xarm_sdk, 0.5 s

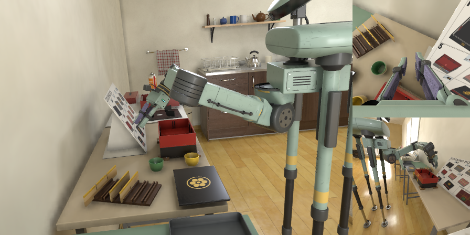R 723 -112 957, 59 37 -71, 58 -81 5, 20. Base. Camera 506 981 1290, 6 -96 -28, -100 -5 -7
arm.set_servo_cartesian([723.0, -111.6, 956.7, 175.6, -44.3, 38.5])
arm.set_gripper_position(142)
base.move(0.0, 0.0, 0.0)

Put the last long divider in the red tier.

arm.set_servo_cartesian([770.9, 7.0, 952.1, 176.1, -37.4, 57.0])
